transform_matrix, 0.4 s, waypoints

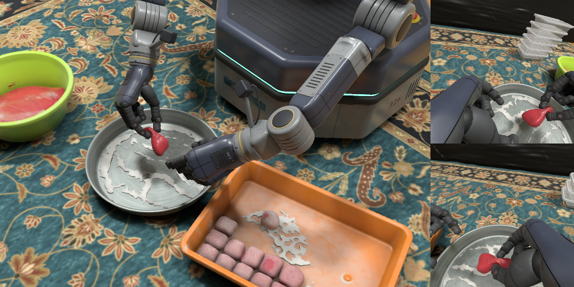R 495 -34 123, 0 57 -82, 100 0 0, 3, tips 15 33 124, 16 58 125, 6 44 70, -10 41 61, -22 40 55. L 490 72 133, 0 -77 -64, -100 0 0, 34, tips 15 -13 125, 15 -80 125, 6 -44 74, -10 -40 66, -22 -39 60. Camera 885 601 897, -45 -50 -74, -74 67 0
right matrix: -0.001 1.000 0.002 0.495 0.821 -0.001 0.571 -0.034 0.571 0.002 -0.821 0.123; gripper: 0.003; thumb: 0.015 0.033 0.124; index: 0.016 0.058 0.125; middle: 0.006 0.044 0.070; ring: -0.010 0.041 0.061; little: -0.022 0.040 0.055
left matrix: 0.004 -1.000 -0.001 0.490 -0.643 -0.002 -0.766 0.072 0.766 0.004 -0.643 0.133; gripper: 0.034; thumb: 0.015 -0.013 0.125; index: 0.015 -0.080 0.125; middle: 0.006 -0.044 0.074; ring: -0.010 -0.040 0.066; little: -0.022 -0.039 0.060

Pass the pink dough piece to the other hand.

right gripper: 0.000; thumb: 0.016 0.035 0.123; index: 0.016 0.056 0.124; middle: 0.006 0.044 0.069; ring: -0.010 0.041 0.062; little: -0.021 0.040 0.056
left matrix: 0.004 -1.000 -0.001 0.495 -0.591 -0.001 -0.807 0.013 0.807 0.004 -0.591 0.113; gripper: 0.033; middle: 0.006 -0.043 0.074; ring: -0.010 -0.040 0.067; little: -0.021 -0.039 0.060
